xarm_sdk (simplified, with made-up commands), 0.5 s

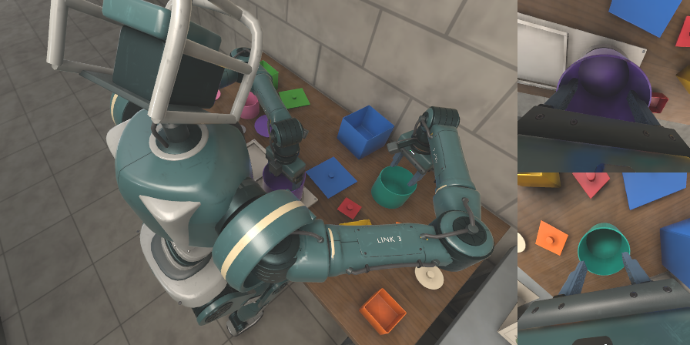R 547 -240 128, 0 -1 -100, 26 97 -1, 65. L 269 -27 107, 1 0 -100, 1 -100 0, 89. Base. Camera -59 -344 811, 34 45 -83, 78 -63 -2
right.set_servo_cartesian([546.9, -240.0, 127.7, -179.5, 0.1, 165.0])
right.set_gripper_position(500)
left.set_servo_cartesian([269.4, -26.6, 107.3, -179.9, -0.5, 0.5])
left.set_gripper_position(690)
base.move(0.0, 0.0, 0.0)

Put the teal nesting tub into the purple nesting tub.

right.set_servo_cartesian([547.0, -239.9, 98.7, -179.5, 0.1, 165.0])
left.set_servo_cartesian([268.6, -26.0, 96.0, -179.9, -0.5, 0.5])
left.set_gripper_position(711)
base.move(-0.1, 0.0, 0.0)
